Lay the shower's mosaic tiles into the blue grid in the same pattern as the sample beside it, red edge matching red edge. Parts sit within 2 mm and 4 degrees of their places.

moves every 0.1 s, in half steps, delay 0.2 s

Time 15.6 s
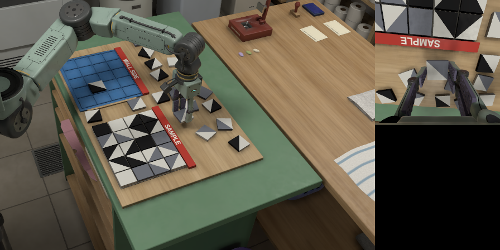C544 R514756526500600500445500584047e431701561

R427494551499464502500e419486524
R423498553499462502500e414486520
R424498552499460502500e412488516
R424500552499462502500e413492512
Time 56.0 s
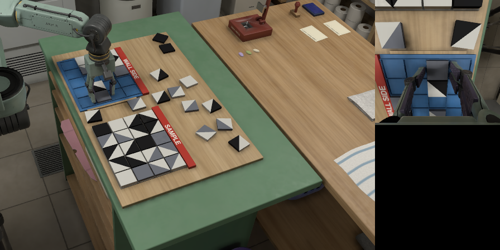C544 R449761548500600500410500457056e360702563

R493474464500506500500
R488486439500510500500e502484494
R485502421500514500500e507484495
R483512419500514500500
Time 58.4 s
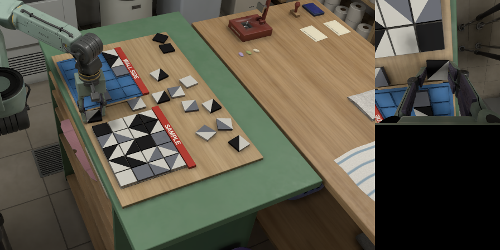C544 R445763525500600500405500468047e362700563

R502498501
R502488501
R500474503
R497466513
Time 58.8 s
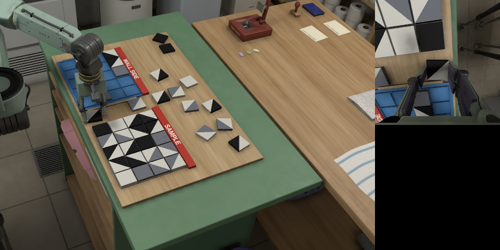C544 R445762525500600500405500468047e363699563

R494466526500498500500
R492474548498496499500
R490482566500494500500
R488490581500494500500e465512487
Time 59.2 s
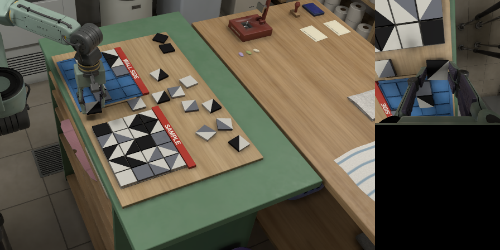C544 R444755531500600500406500467047e359699561

R488496588502492501500
R486498590502492501500
R484500593502492501500
R486506590501492498500
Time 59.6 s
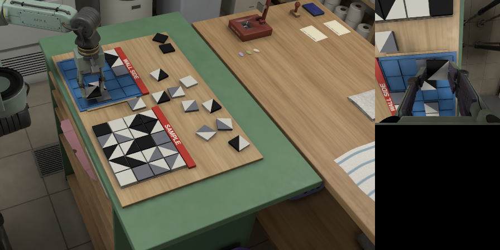C544 R441754548500600499407500462047e352703559

R489512584503492500500e487514497
R491516568e493510499
R492516551502496501500e497506500
R495512532
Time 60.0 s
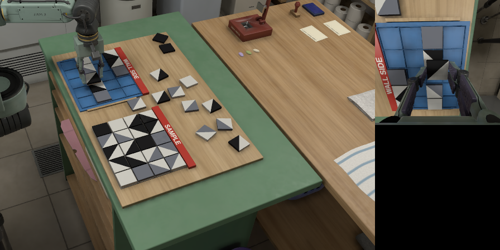C544 R439756566500600500409500458047e349706559

R498508519
hold
hold
hold
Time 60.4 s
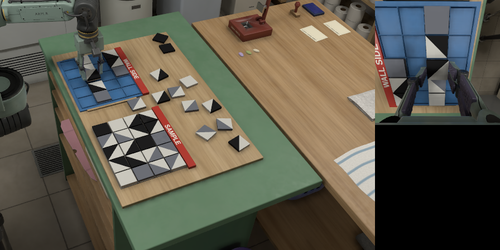C544 R438758571500600500410500457047e349707559

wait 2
R502508501
R502516501
R500518500
R500512500
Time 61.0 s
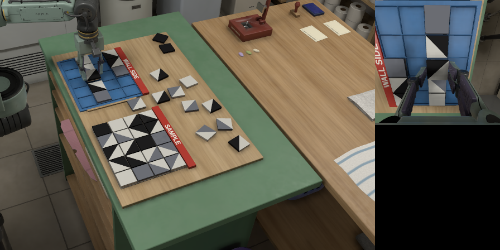C544 R438759571500600500410500457047e349708559

R500506500
R500504500500500500510
R500502500500500500509
hold
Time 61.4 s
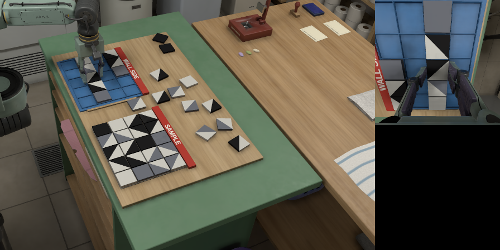C544 R438762571500600500410500457047e349709559

hold
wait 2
R500498500
R500488500
R501478498
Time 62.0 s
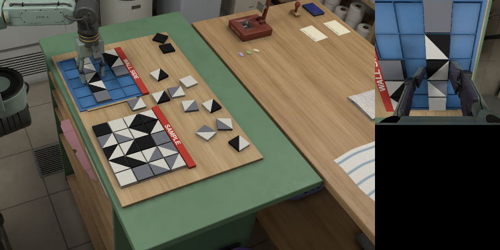C544 R438762571500600500410500457056e349709559

R514472493500504500500
R530472483500508500500
R552478471500516500500
R571484460500522500500e564482526
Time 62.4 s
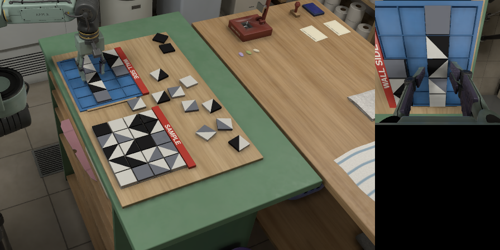C544 R440757570500600500409500458056e352707560

R586492451500526500500e584482530
R594496448500528500500e592484529
R597498448500530497500
R598500446500532497500
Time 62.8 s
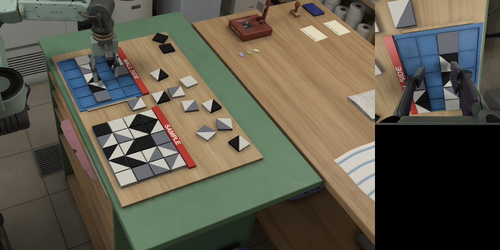C544 R456754561499600500403499474056e369703566

R600500444500532500500
R598500443500530500500e610494507
R597500445501530498500e607494499
R597500445500530497500e607498492
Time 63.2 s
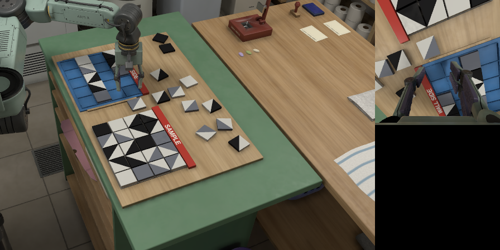C544 R477754549499600500400499497056e392702570

R600500444498530499500e609502486
R600500444500530500500e610502479
R598500446501530498500e605502472
R597500448500530497500e599506467
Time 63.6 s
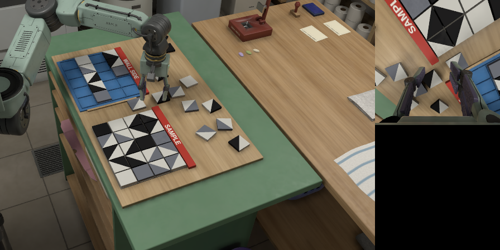C544 R497754537499600500402499519056e416702567

R598500446500532497500e600508460
R598500446500532497500e599506452
R600500444501530498500
R598500446501530498500
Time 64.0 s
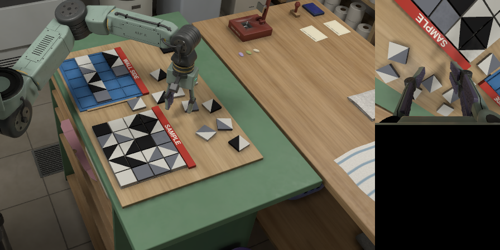C544 R518754526499600500409499540056e438703558

R601502446500530497500
R599506449500530497500
R593512449500530497500e581514419
R588516453501528498500e570510415
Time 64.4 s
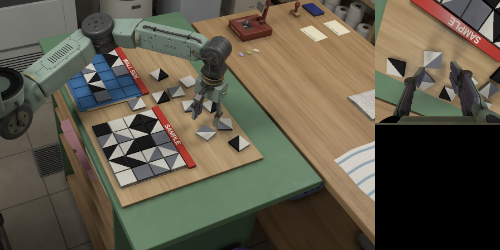C544 R539754514499600500420500560056e458707543

R576518461501522498500
R560518471500516497500
R537514483500510497500
R520508491500506497500
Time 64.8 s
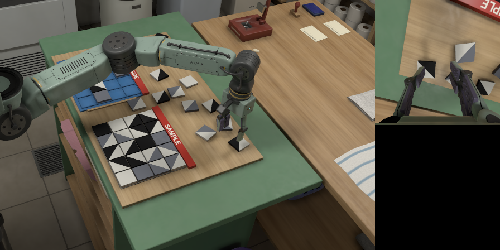C544 R556757504499600500432499573056e471709526

R510504498501504498500
hold
hold
hold
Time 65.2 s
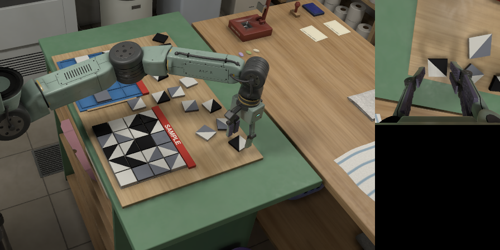C544 R560759502500600500436500577056e473710522

hold
hold
R499510502
R499520502
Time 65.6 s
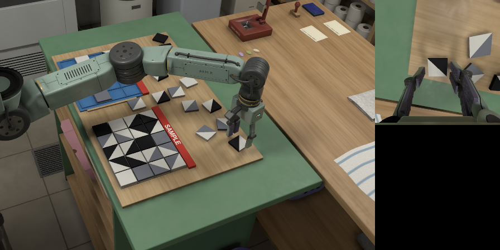C544 R560759502500600500436500577056e473710522

R499522502
R500514500
hold
hold
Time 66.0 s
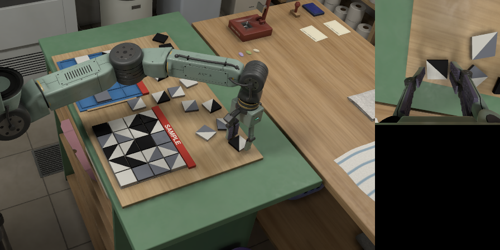C544 R560763502500600500436500577056e473712524

R499500502500500500488
hold
hold
hold
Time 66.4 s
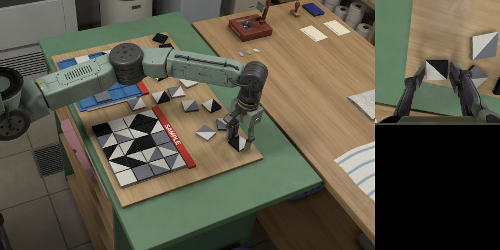C544 R560763502500600500436500577051e473712524

R502500501500500500494
hold
R500498500
R500488500
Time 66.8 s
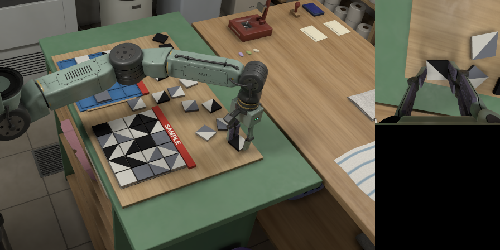C544 R560763503500600500436500577047e473712524

R497474500
R485466506
R470466514e476474532
R449474525500502500500
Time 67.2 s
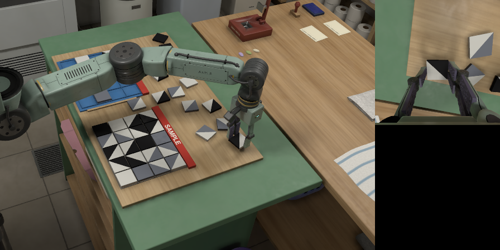C544 R559758503500600500436500577047e472710525

R429480533500504500500
R413490540499506502500
R405494544499506502500e422490586
R402498547499506502500e417490579
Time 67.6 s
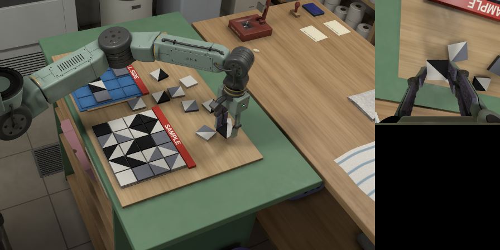C544 R545754509501600501438500578047e461707540

R398498549e411494574
R398500549499504502500e409500568
R400500547500506503500e408500559
R401500546499506504500e410502550
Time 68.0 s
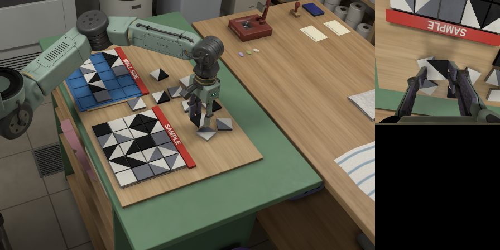C544 R524754519502600500440501580047e441705556

R401500546497506503500e406504545
R400500547499506502500e399506541
R400500547499506502500e400510534
R400500547500506503500e398510527
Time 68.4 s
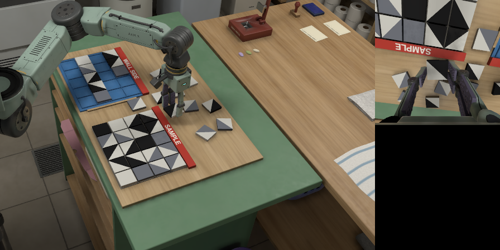C544 R503754529501600500444501583047e421706566

R400500547500506503500e395510521
R400500547499506502500e393510514
R402500547499506502500
R402500547e387496496
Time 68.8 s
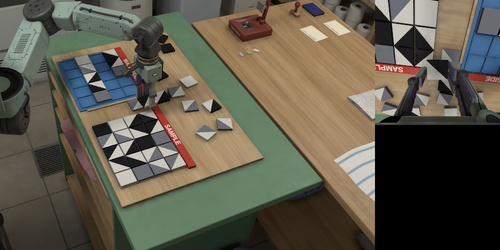C544 R482754539501600500447500585047e398708571

R402500547502504501500e381484485
R398498549502506501500e383494479
R401500546499506502500e390516477
R402500547499506502500e391504466
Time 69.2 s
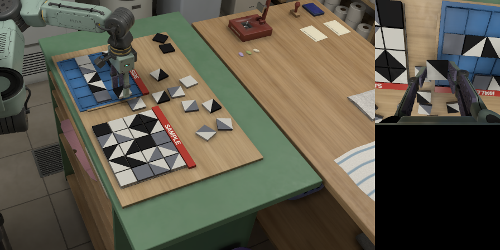C544 R460754549501600501451500587047e373708569

R402500547499506502500e393490454
R406504545e404498453
R411514543502504501500e415520456
R428516534502504501500e435528465
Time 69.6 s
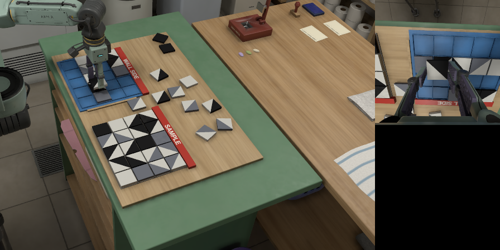C544 R440754559501600500454501589047e350708560

R443516526502504501500e452522471
R463512517e471506479
R481508510e480490484
R492504506e492488491
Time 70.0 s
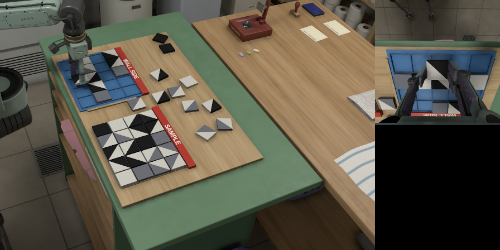C544 R427758564500600500456500590047e339713553

hold
R500500500
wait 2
R503508500
R503516500
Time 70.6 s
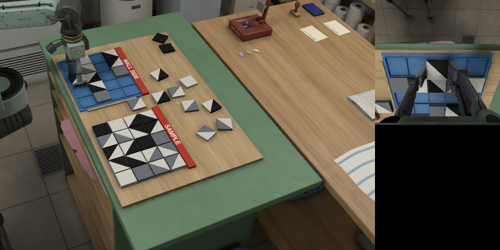C544 R426758565500600501456500590047e338711552

R500516500
R500512500
hold
R502504501500500500510
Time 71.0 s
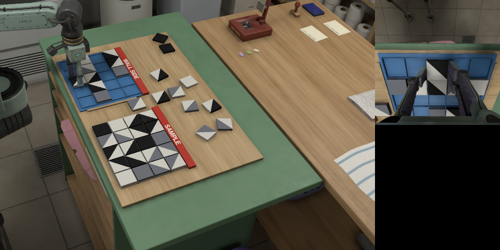C544 R426761565500600500456500590047e338713552

R500502500500500500509
R500502500
hold
hold
